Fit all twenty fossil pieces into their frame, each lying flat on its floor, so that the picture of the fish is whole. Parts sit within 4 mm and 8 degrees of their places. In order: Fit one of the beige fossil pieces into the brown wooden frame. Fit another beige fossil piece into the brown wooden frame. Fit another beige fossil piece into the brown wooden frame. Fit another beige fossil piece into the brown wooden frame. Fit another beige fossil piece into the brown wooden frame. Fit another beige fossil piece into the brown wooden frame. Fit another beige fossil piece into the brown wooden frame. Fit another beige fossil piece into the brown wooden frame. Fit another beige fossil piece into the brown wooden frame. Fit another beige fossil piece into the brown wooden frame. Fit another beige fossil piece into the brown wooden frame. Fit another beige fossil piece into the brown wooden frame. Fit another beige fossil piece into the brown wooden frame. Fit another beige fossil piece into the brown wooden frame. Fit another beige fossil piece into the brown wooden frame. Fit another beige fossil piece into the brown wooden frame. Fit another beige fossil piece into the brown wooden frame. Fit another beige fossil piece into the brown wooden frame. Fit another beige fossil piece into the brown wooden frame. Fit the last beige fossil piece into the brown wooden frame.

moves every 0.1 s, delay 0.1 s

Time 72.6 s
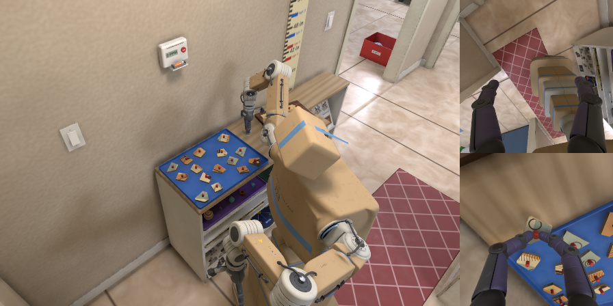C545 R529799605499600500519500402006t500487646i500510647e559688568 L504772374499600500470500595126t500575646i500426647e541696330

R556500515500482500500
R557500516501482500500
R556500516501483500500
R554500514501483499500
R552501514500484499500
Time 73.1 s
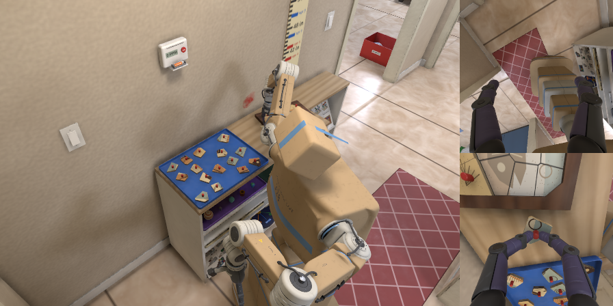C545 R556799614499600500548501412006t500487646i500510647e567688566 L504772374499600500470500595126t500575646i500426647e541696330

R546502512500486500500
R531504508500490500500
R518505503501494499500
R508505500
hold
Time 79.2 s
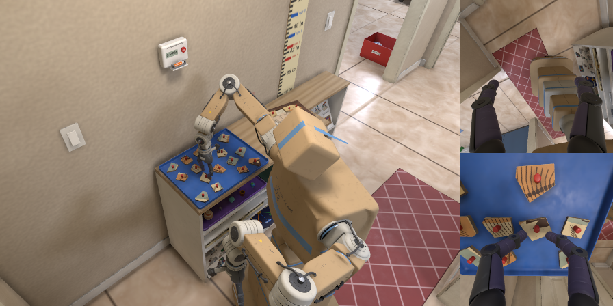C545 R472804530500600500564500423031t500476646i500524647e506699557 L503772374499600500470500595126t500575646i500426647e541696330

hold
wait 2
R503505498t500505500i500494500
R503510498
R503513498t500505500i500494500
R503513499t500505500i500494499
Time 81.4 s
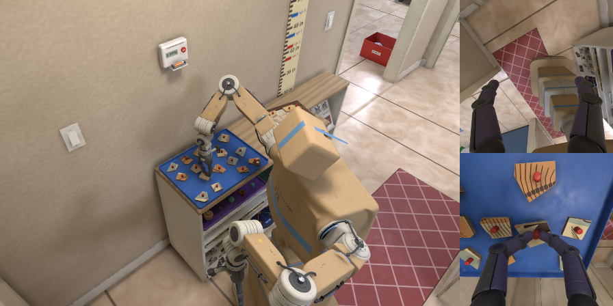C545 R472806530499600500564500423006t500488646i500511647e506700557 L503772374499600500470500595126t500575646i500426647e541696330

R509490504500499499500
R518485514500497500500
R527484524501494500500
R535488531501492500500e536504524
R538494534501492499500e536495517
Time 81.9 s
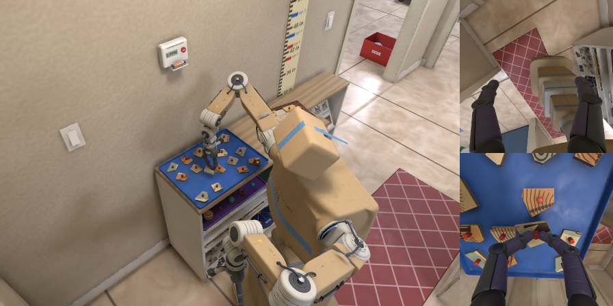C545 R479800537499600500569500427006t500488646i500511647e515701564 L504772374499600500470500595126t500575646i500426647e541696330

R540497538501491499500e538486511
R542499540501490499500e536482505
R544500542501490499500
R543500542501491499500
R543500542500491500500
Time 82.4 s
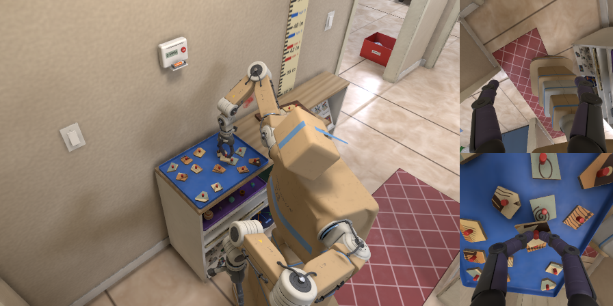C545 R499799557500600500579500439006t500488646i500511647e538690568 L504772374499600500470500595126t500575646i500426647e541696330

R542500541500490500500
R542500541501490499500
R542500541501490499500
R542500540501490500500
R542500541501490500500
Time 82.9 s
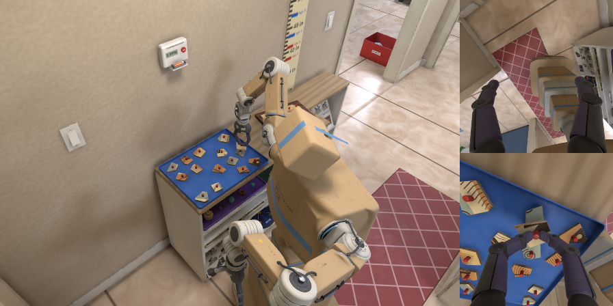C545 R519799579500600500588500453006t500488646i500511647e555683565 L503772374499600500470500595126t500575646i500426647e541696330

R543500542501490500500
R543500542500490499500
R542500540500490499500
R542500541501490500500
R542500540501491500500
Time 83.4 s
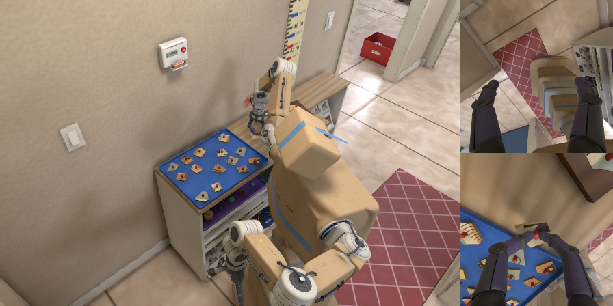C545 R540799600500600499595500469006t500488646i500511647e562683564 L503772374499600500470500595126t500575646i500426647e541696330

R542500540501491500500
R541500539501490499500
R541500540501490499500e495534520
R539500538501491500500
R535501533501492500500
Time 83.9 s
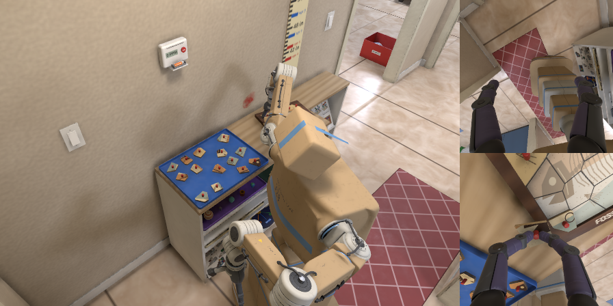C545 R561799622500600499599500486006t500488646i500511647e566691569 L503772374499600500470500595126t500575646i500426647e541696330

R526503523501494499500
R516504513501497499500
R507504503
R504503499
hold
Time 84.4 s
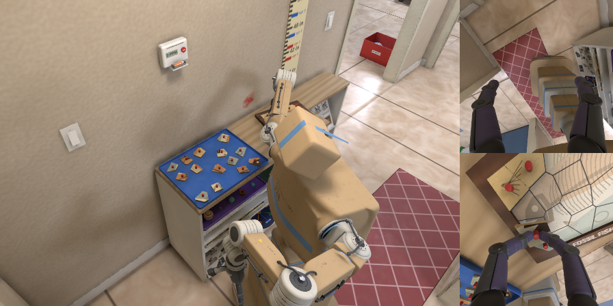C545 R570800631500600500600500493006t500488646i500511647e567701573 L503772374499600500470500595126t500575646i500426647e541696330

hold
R502501497500500500500
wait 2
R502506496
R501511496
R501513496
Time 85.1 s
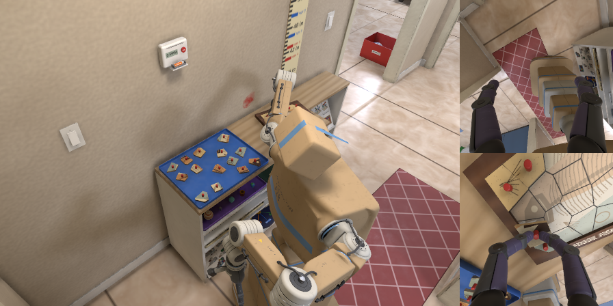C545 R570802631500600500600500493006t500488646i500511647e567702573 L504772374499600500470500595126t500575646i500426647e541696330

R501511497
R502508497
R502507496
R502506495
R502504495
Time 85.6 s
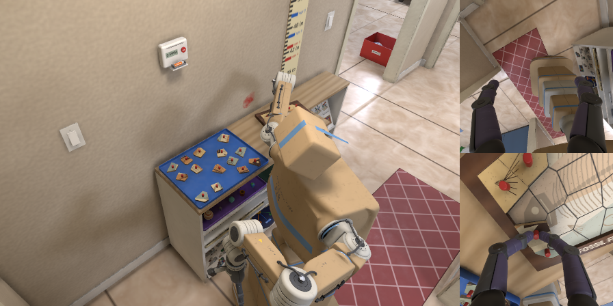C545 R570807631500600500600500493006t500488646i500511647e567705574 L504772374499600500470500595126t500575646i500426647e541696330

R502503495
R502502495
R502503495
R502503496
hold
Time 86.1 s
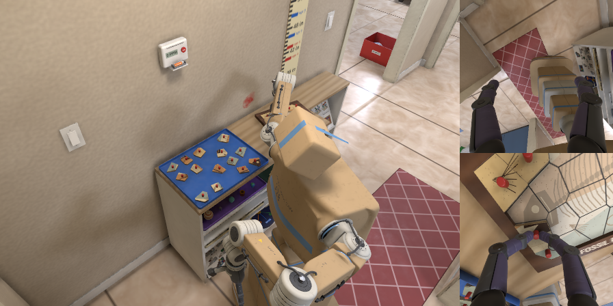C545 R570808630500600500600500493006t500488646i500511647e567705574 L504772374499600500470500595126t500575646i500426647e541696330

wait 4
R502502496
hold
hold
Rt500508497i500487495
R502501496499499500500t500503499i500496498
R502500496t500499500i500501500
R502498497500500500500t500497500i500503500
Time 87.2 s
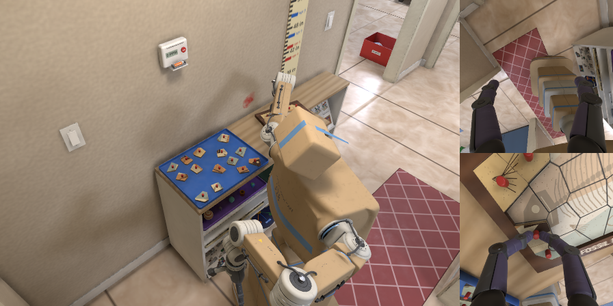C545 R570808630500600500600500494008t500487646i500511647e567706574 L504772374499600500470500595126t500575646i500426647e541696330

R501492497t500495500i500505500
R500487496500501500500t500488500i500512500
R493486492500504500500t500492500i500510500
R484488488500508501500
R472494482500514501500i500502500
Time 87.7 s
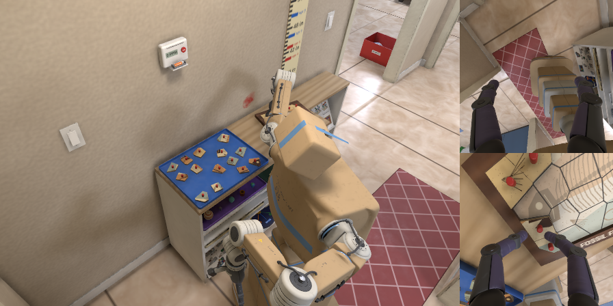C545 R567803629500600500600500490030t500476646i500522647e567701573 L504772374499600500470500595126t500575646i500426647e541696330

R462498477500518500500
R455501473499520500500
R454501473499520500500
R452500473499521501500
R453500474500520501500e478511508
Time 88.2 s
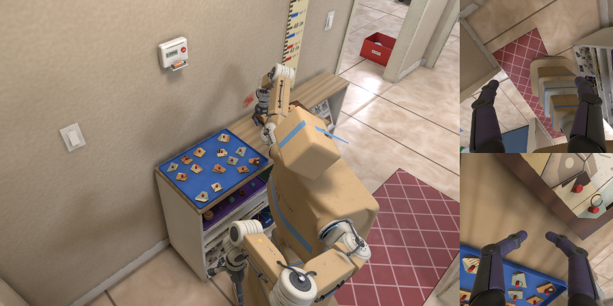C545 R545802617500600500591500459031t500476646i500524647e562693570 L503772374499600500470500595126t500575646i500426647e541696330

R454500474500520500500
R453500473500521500500
R453500473499521500500
R453501473499521501500
R452501473500521501500
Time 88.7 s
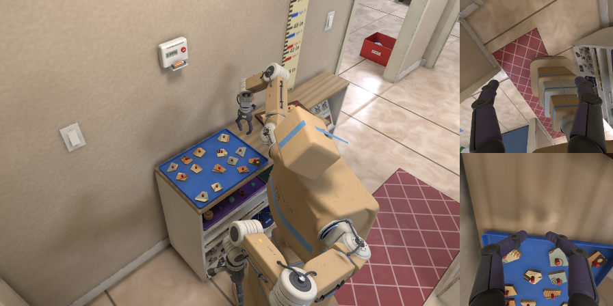C545 R519802604500600500570500429031t500476646i500524647e557694571 L503772374499600500470500595126t500575646i500426647e541696330

R453500474500521500500
R453499473500521500500
R453500472500521500500
R453500472500520500500e453539506
R455500474500519500500
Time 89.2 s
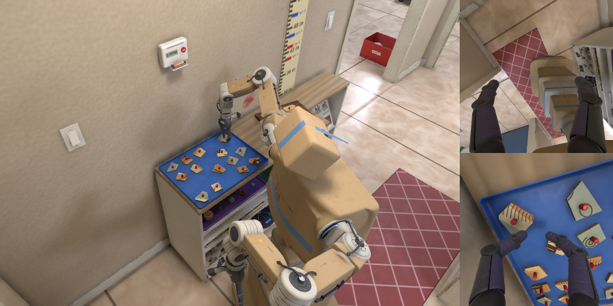C545 R494802591500600500539500408031t500476646i500524647e544700574 L503772374499600500470500595126t500575646i500426647e541696330

R464499478500516501500
R476500483501512500500e463532497
R480499486501510501500e466534496
R484500486501509500500e468534495
R491499488501508500500e473523494
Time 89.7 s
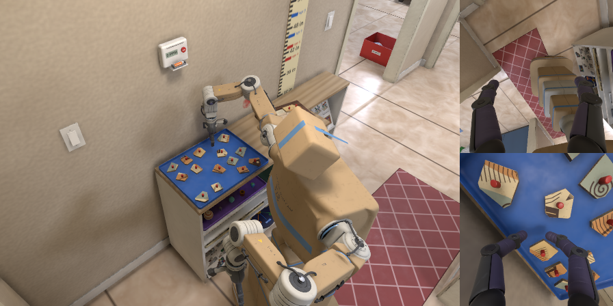C545 R476802582501600500515499401031t500476646i500524647e531712575 L503772374499600500470500595126t500575646i500426647e541696330

R500500491501507498500e476515493
R501499492500505500500e480515494
R500499490499505501500e482513494
R499497490499505503500e486496493
R497496489499505504500
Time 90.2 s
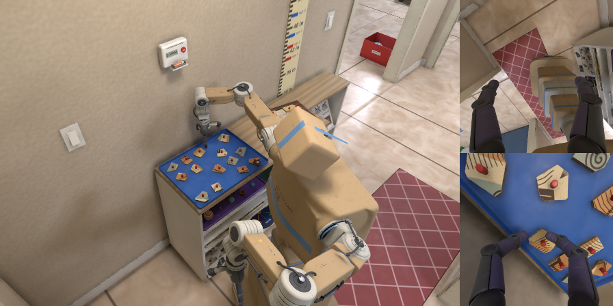C545 R469803580504600500504500400031t500476646i500524647e522719572 L503772374499600500470500595126t500575646i500426647e541696330

R495493489499505504500
R496495490499505502500
R496496491500505502500
R494500491500506501500
R494502490500506501500
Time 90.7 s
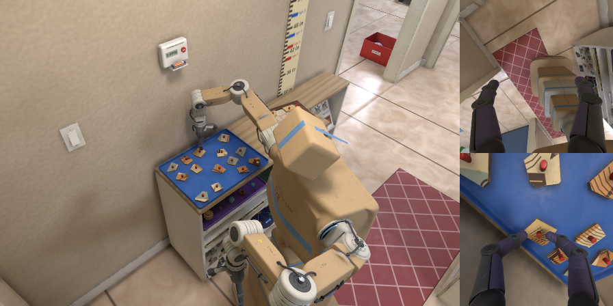C545 R464803576501600500496500400031t500476646i500524647e518714570 L503772374499600500470500595126t500575646i500426647e541696330

R498502492499504501500
R504501496
hold
hold
R508498499
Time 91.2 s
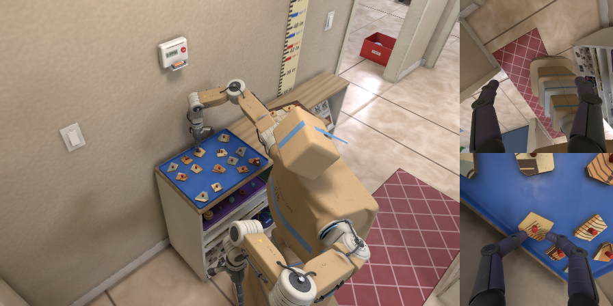C545 R460804575501600499492499400031t500476646i500524647e514712567 L503772374499600500470500595126t500575646i500426647e541696330

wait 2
R508498499t500501500i500498500
R508502500t500504500i500494500
R508507501
R508510500t500504500i500494500
R509510500501502500500t500504500i500494500
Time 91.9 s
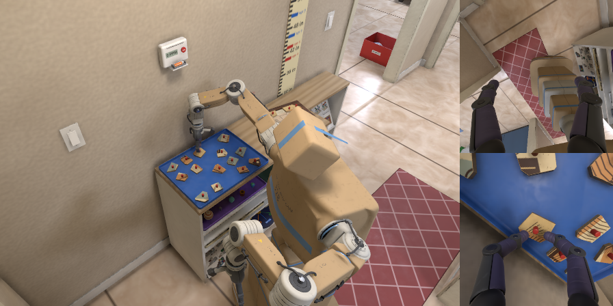C545 R460806575501600499492499400023t500479646i500519647e514713567 L503772374499600500470500595126t500575646i500426647e541696330

R509506499t500504500i500494500
R508502498500501500500t500504500i500494499
Rt500504500i500494499
R507497499t500504500i500495500
Rt500501500i500499500
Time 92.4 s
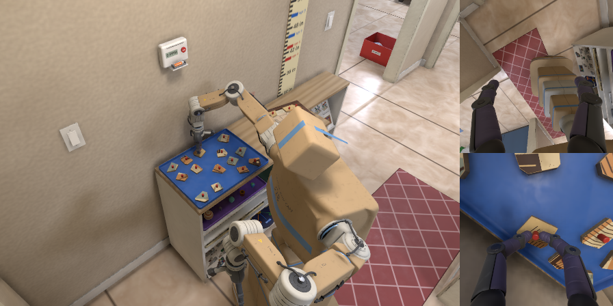C545 R461810575501600500492500400010t500485646i500512646e513714567 L503772374499600500470500595126t500575646i500426647e541696330

R507495499t500504498i500493497
R508492499t500508496i500487493
R508488499t500510495i500484492
R507487498
R506487498t500510496
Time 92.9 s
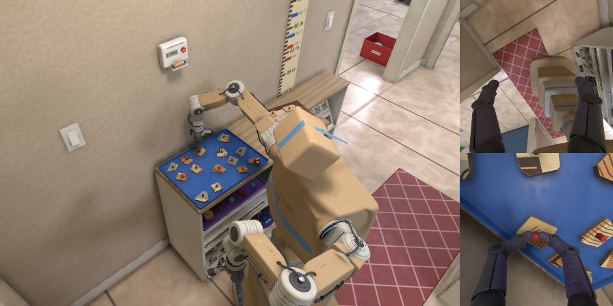C545 R461809576501600500492500400007t500486645i500510646e513714567 L503772374499600500470500595126t500575646i500426647e541696330

R506491498
hold
hold
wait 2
R507496498
R506495498
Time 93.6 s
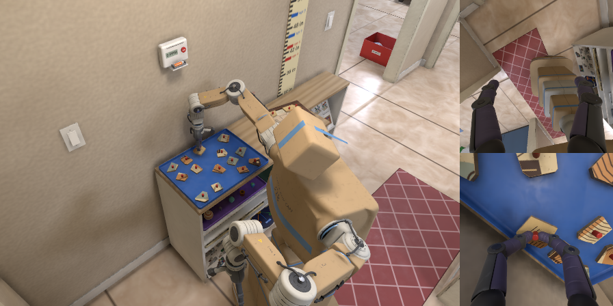C545 R461806576501600500492500400006t500487645i500510646e514713567 L503772374499600500470500595126t500575646i500426647e541696330

R506495499
hold
R507496498
hold
R507496498
R507490498
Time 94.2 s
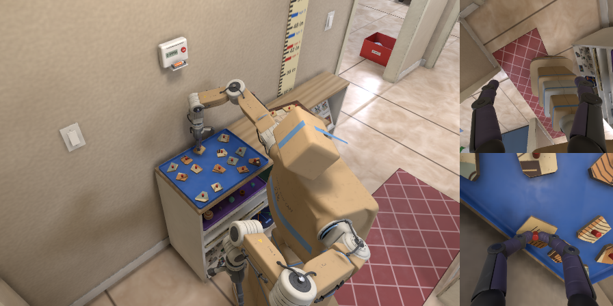C545 R461805576501600500492500400006t500487645i500510646e514712567 L503772374499600500470500595126t500575646i500426647e541696330

R506483498
R506479497
R505479497
R505485497
R504491497499501502500
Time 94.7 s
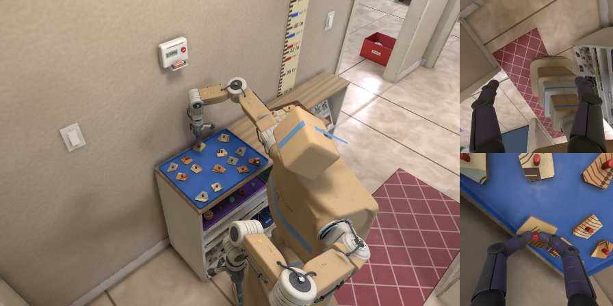C545 R461800576502600500492500400006t500487645i500510646e515710567 L503772374499600500470500595126t500575646i500426647e541696330

hold
hold
hold
R506496497 B495497500
B483492500
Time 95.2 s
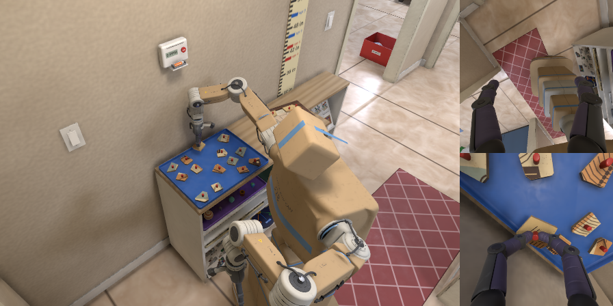C545 R461798576501600500492500400006t500487645i500510646e515710568 L503772374499600500470500595126t500575646i500426647e541696330

B470486501
R508495500 B459480501
R503491498499501503500 B450476501
R501490497499501504500 B447475501
B447475501
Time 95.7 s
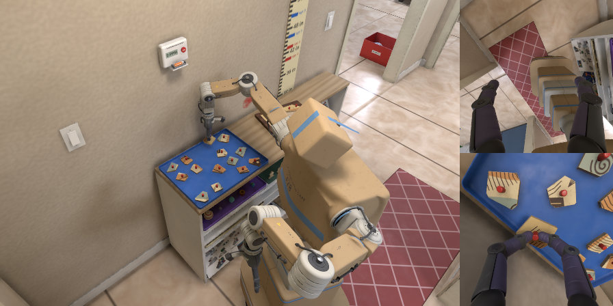C545 R476799590501600500492500400006t500487645i500510646e528710580 L519772389499600500470500595126t500575646i500426647e555696342

B451476501
B461481500
R506498496 B473487500
R507500496500501499500 B487494500
R509502497500501498500
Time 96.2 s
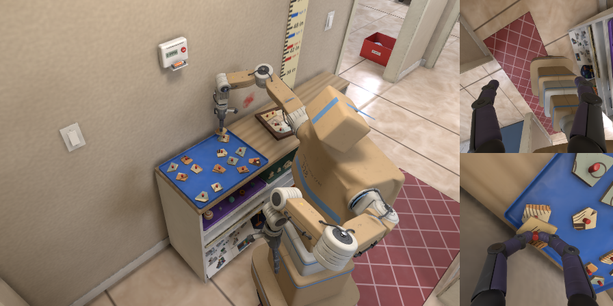C545 R491797605499600499492499400006t500487645i500510646e546709597 L535772404499600500469500595126t500575646i500426647e573696359

R509502497
R510501498500501499500
hold
hold
R506496497
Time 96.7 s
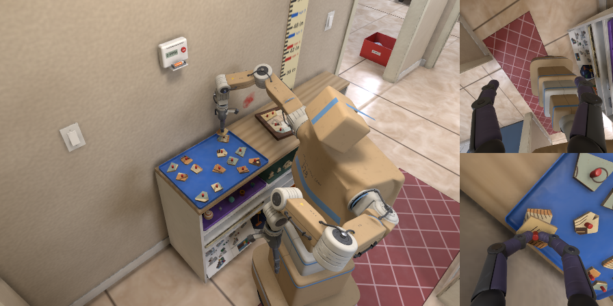C545 R492799605501600500492500400006t500487645i500510646e546710597 L535772404499600500469500595126t500575646i500426647e573696359

hold
R506496497
R506496498
hold
R508497498500500501500
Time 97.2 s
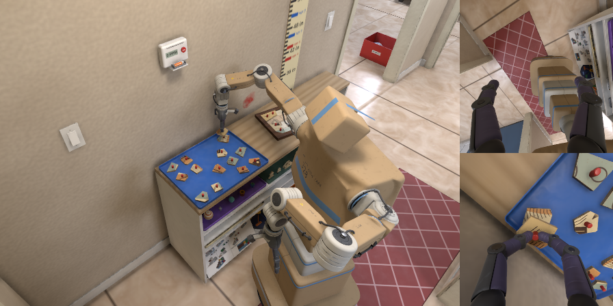C545 R492798605501600500492500400006t500487645i500510646e546709597 L535772404499600500469500595126t500575646i500426647e573696359

R510498498500499501500t500507498i500490496 L503501499
R512497501499496501500t500504499i500494498
R515493505499491502500
R520491508499486503500e504494501
R523492509499483503500e507486500
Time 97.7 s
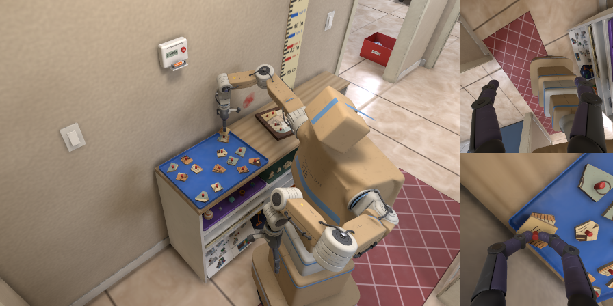C545 R496799607502600500503500400008t500486646i500510646e548711599 L535772404499600500469500595126t500575646i500426647e573696359

R525492510499481503500e508482499
R529495512500480502500e508491501
R529496513500480502500e507497502
R528497513500480501500e505500502
R528498513501480500500t500506498i500492497
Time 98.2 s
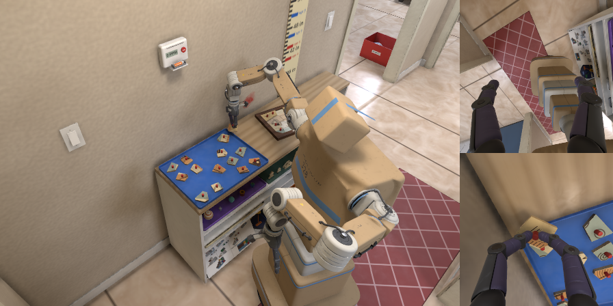C545 R507798615500600499537499407008t500486646i500510646e559704601 L535772404499600500469500595126t500575646i500426647e573696359

R529500514501479500500i500491496
R528499513501480500500t500507497i500490496
R527499514501480500500t500508497i500489495
R526499514500480500500i500488495
R527499514500480500500t500509496i500487494
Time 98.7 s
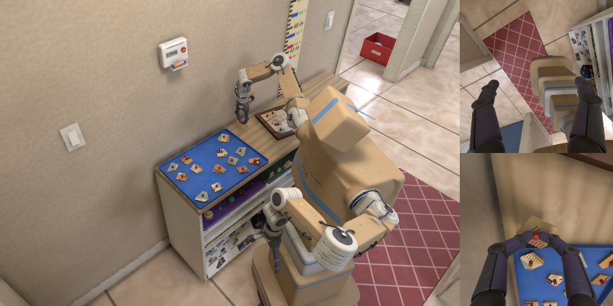C545 R520799623501600500567500426007t500487646i500510646e567697601 L535772404499600500469500595126t500575646i500426647e573696359

R527499514501480500500i500486494
R527499514501480500500t500510496i500485493
R526499514500480500500
R526499515500480500500
R525499515500480500500
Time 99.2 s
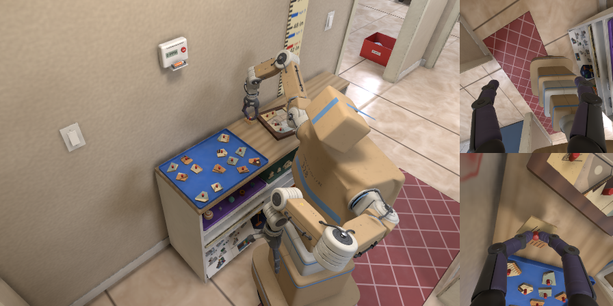C545 R533798631500600500588499453006t500487645i500510646e573692600 L535772404499600500469500595126t500575646i500426647e573696359

R526499515501480500500
R526500514501480500500
R526500514500480500500
R526499514500480500500
R526499514501481500500
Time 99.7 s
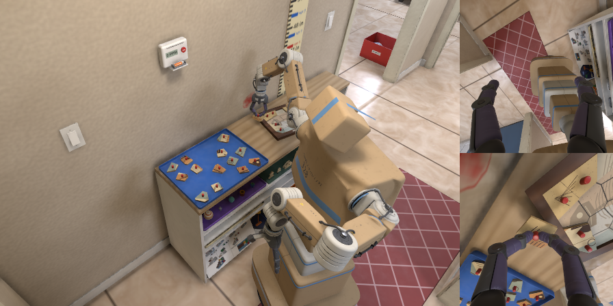C545 R545799639500600500599499487006t500487645i500510646e576690599 L535772404499600500469500595126t500575646i500426647e573696359

R526499514501480500500t500509497i500486494
R526500514500480500500t500510496i500485493
R526500515500480500500
R526500515500480500500
R525499514500480500500
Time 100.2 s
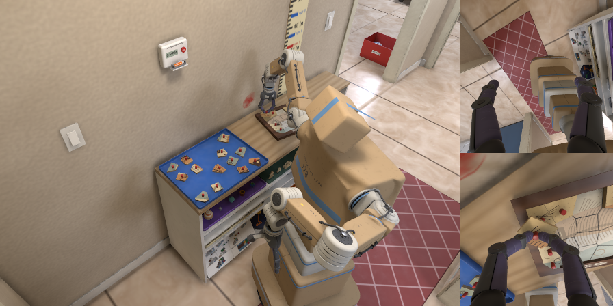C545 R558798647500600500598500522006t500487646i500510646e578690599 L535772404499600500469500595126t500575646i500426647e573696359

R526499514501480500500
R526500513501481500500
R526500514500481500500t500506498i500490496
R526500514500480500500t500505498i500491497e498527512
R526500513500480500500t500504498i500493497
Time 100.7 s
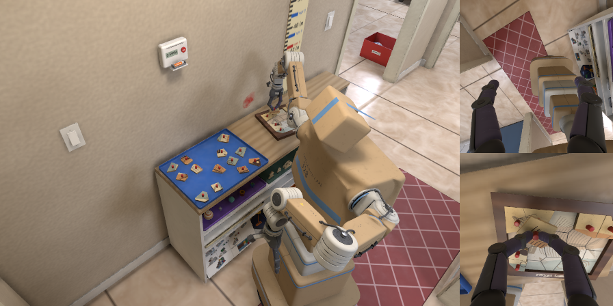C545 R570798655500600500584500554007t500487646i500510646e579692601 L535772404499600500469500595126t500575646i500426647e573696359

R526500513501481500500
R524501511501483499500t500506498i500491496
R519503508500486499500t500505499i500494498
R513504504500491500500
R508504501500496500500
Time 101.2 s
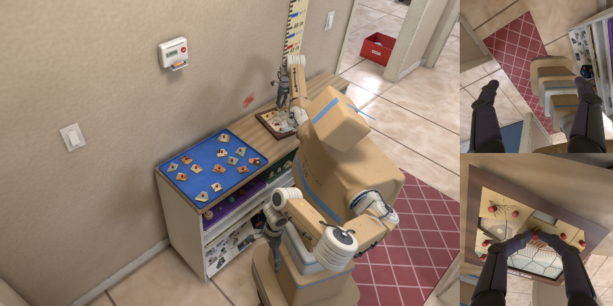C545 R581799662501600500564500577007t500486646i500510646e583698603 L535772404499600500469500595126t500575646i500426647e573696359

R505504498t500504498i500493497
hold
hold
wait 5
R503501497
R503502497
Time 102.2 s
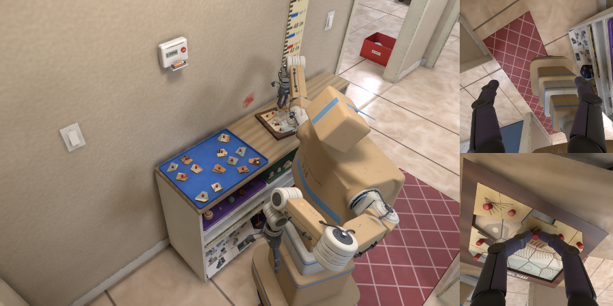C545 R581800662501600500562500578008t500486646i500510646e583700604 L535772404499600500469500595126t500575646i500426647e573696359

hold
hold
hold
R502507497
R502512497
R501513497500499500500
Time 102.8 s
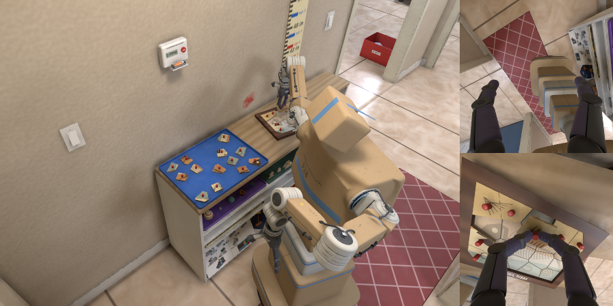C545 R582801662501600500562500578008t500486646i500510646e583701604 L535772404499600500469500595126t500575646i500426647e573696359

R502511496
R502509496
R503507496
R502505498
R501504499
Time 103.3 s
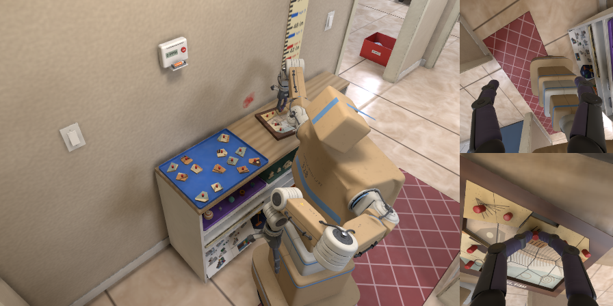C545 R581807662501600500562500579008t500486646i500510646e583704605 L535772404499600500469500595126t500575646i500426647e573696359

R500503500
R501502500
R502502498
R502502496
R502502496
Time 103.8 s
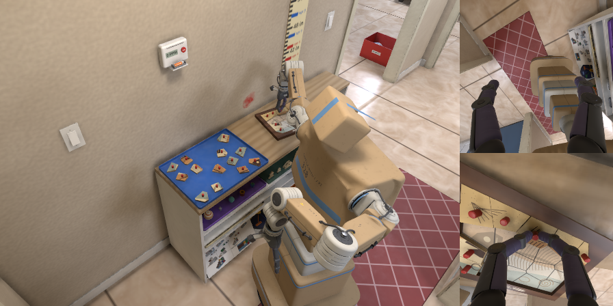C545 R581808664501600500562500579008t500486646i500510646e583707606 L535772404499600500469500595126t500575646i500426647e573696359

hold
Rt500506498i500492497
Rt500507497i500491496
Rt500506498i500492497
Rt500502499i500497499
R503501496500500501500t500499500i500501500
R503500496t500496500i500503500
R502498496t500495500i500505500
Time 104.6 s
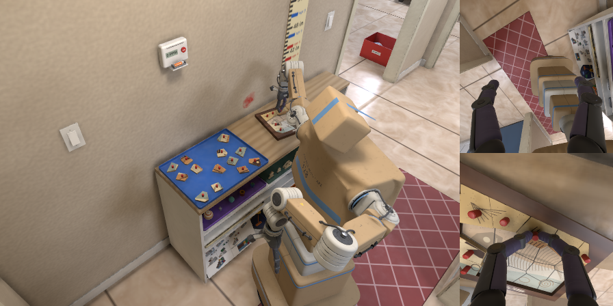C545 R580809664500600500562500579008t500485646i500510646e583708606 L535772404499600500469500595126t500575646i500426647e573696359

R502491495t500489500i500514500
R503485495t500493500i500511500
R504484496
R503487496
hold
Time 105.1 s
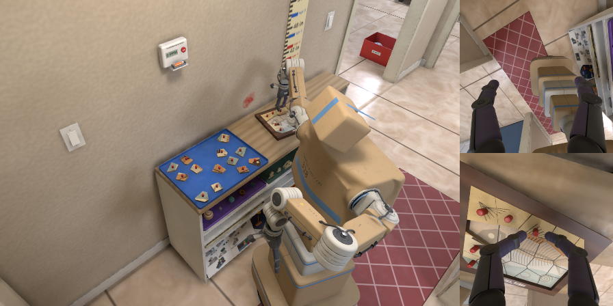C545 R580804664500600500562500579030t500476646i500523646e583704605 L535772404499600500469500595126t500575646i500426647e573696359

R503498496
R503500497
hold
hold
hold
B505502500
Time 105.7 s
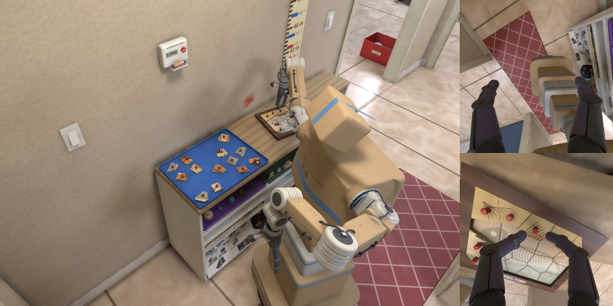C545 R580802664500600500562500579031t500476646i500523646e583703605 L535772404499600500469500595126t500575646i500426647e573696359

B513506500
B523510500
B532514500
B539517500
R503500495 B543520500
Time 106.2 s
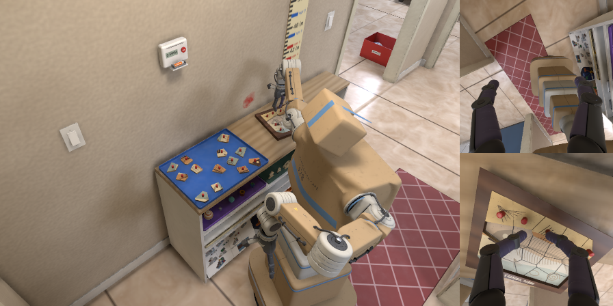C545 R573802658500600500562500579031t500476646i500523646e576702598 L528772397499600500469500595126t500575646i500426647e566697353

B548522500
B549522500
B549522500
R502501496 B545520500
B541518501
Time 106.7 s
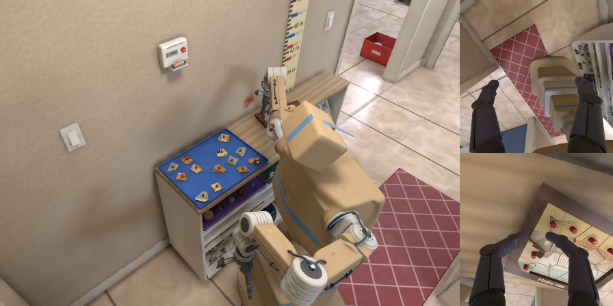C545 R556802642500600500562500579031t500476646i500523646e557702581 L511772382499600500469500595126t500575646i500426647e547696336

B533515501
B524511500
B515506500
hold
hold
